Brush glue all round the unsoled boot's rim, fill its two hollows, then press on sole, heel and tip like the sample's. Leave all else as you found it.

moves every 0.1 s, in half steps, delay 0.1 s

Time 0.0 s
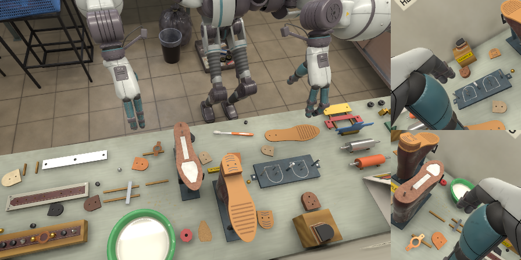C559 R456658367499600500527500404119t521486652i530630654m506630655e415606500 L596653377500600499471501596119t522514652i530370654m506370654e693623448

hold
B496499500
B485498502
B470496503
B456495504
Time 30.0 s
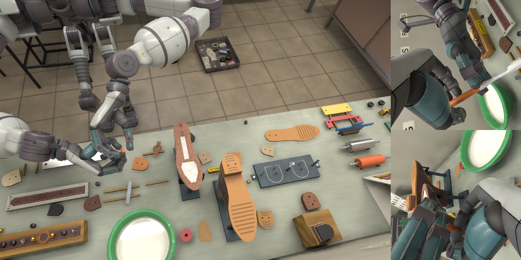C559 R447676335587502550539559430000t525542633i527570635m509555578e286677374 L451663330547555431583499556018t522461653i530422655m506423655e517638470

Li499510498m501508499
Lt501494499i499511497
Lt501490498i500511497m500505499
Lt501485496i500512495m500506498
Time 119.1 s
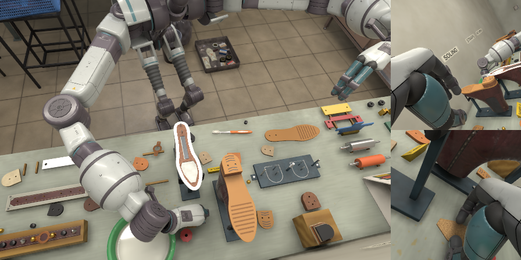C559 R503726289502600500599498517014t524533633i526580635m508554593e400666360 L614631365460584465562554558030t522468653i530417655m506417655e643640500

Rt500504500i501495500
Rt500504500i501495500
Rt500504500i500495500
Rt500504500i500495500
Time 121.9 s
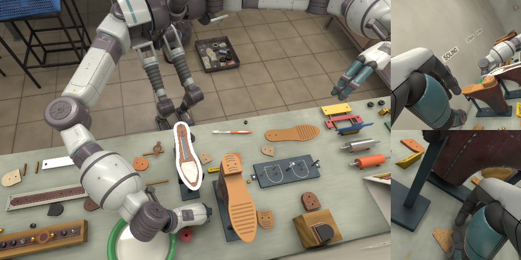C559 R508725290513599502598487517002t524542633i527575635m508554593e399670361 L614631365460584465562554558030t522468653i530417655m506417655e643640500

R500512500
R500500500
Rt500499501
Rt500499501
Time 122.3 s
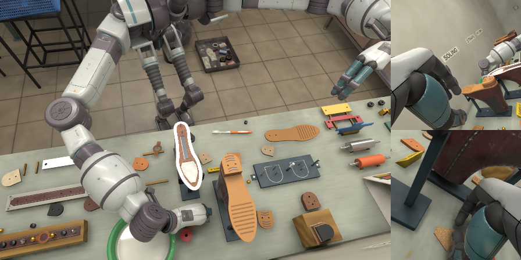C559 R508726291513599502598487517002t524542632i527575635m508554593e399671361 L614630366460584465562554558030t522468653i530417655m506417655e643640500

hold
hold
hold
hold
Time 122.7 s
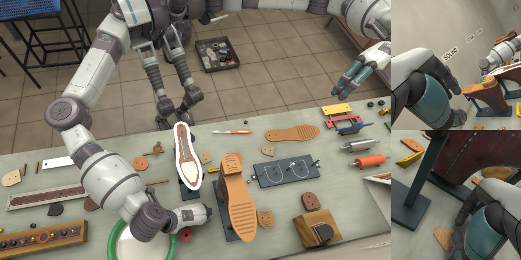C559 R508726290513599502598487517002t524542633i527575635m508554593e399670361 L614631365460584465562554558030t522468653i530417655m506417655e643640500

R500502500
Rt500499501
R503504500
R507504502
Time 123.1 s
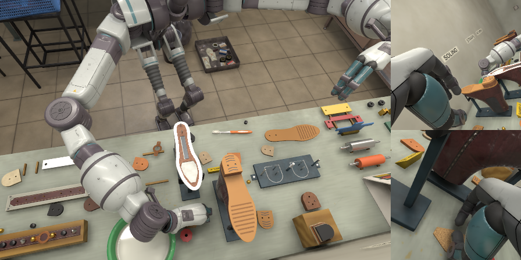C559 R508726290513599502598487517002t524542633i527575635m508554593e399670361 L614631365460584465562554558030t522468653i530417655m506417655e643640500

R512504505
R517504504
R517506504
R511506504
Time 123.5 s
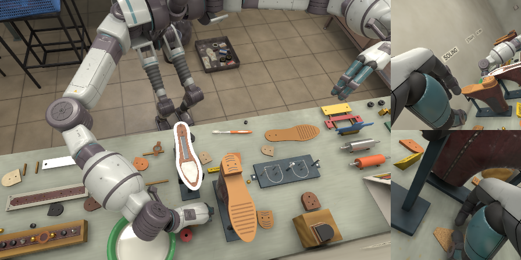C559 R510726291513599502598487517002t524542633i527575635m508554593e401671361 L614631366460584465562554558030t522468653i530417655m506417655e643640500

R505504503
Rt501498501
R503504500
hold
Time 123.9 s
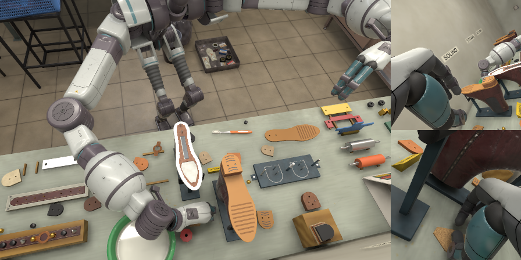C559 R512726292513599502598487517002t524542633i527575635m508554593e401671361 L614631366460584465562554558030t522468653i530417655m506417655e643640500

hold
R501500502t500498501
R500494500t500498502
R500488500
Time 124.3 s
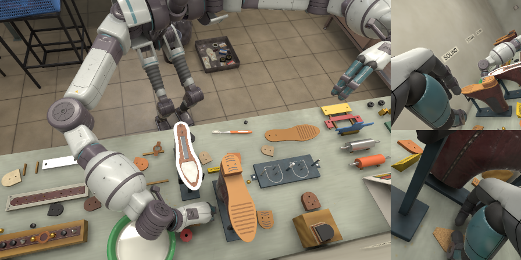C559 R512726292513599502598487517003t525541633i527575635m508554593e401671361 L614631365460584465562554558030t522468653i530417655m506417655e643640500

R500484500t500501500
R500488500
Rt500502499
hold
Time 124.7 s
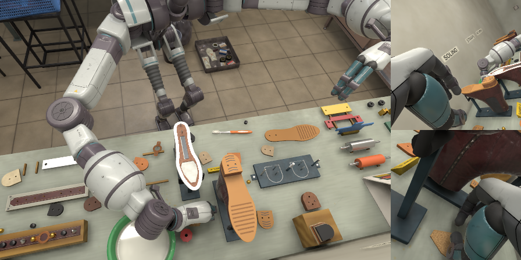C559 R512723292513599502598487517004t524540634i527575635m508554593e401670361 L614631365460584465562554558030t522468653i530417655m506417655e643640500

hold
R500500500t499498499i499503500
R497500500500500503500t500494499i499506500
R494502500500500506500t500491500i499509500
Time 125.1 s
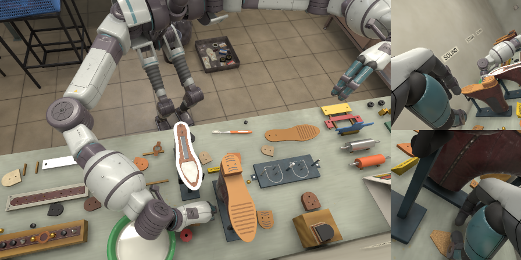C559 R512723292513599502598487517003t524541633i527575635m508554593e401670360 L614631365460584465562554558030t522468653i530417655m506417655e643640500

R492502499500500506500t500489501i499510500
R492502499500502506500t500490500i499511500
R492502499498502507500t500491501i499509501
R492502499
